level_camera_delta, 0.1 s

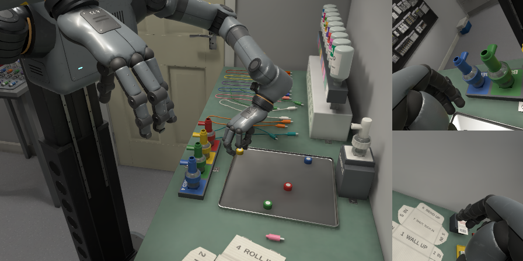R -97 223 423, 0 100 0, 79 0 -61, 96, tips 17 -13 122, 29 106 123, 6 107 125, -18 107 121. L 103 599 847, -5 100 -8, 86 8 50, 33, tips 17 -22 123, 26 -72 124, 6 -72 125, -13 -40 66. Base. Camera 729, -2 53 85, 100 4 0

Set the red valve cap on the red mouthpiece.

R499500500 L545523486502478498501t500500500i500500500m500501500r500500500 B500500500
